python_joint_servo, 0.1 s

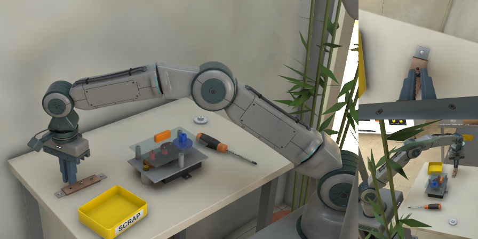R joints -40 51 15 54 -11 77 -60, 515 484 888, -1 0 -100, 92 38 -1, 8. Torso joints 397. Camera -422 875 1617, 68 -54 -49, -61 -79 2
arm.servo_j([-0.702, 0.891, 0.254, 0.938, -0.200, 1.339, -1.054])
arm.gripper.move(0.008)
torso.move(0.397)

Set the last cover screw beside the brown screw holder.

arm.servo_j([-0.702, 0.890, 0.254, 0.947, -0.200, 1.332, -1.054])
arm.gripper.move(0.000)
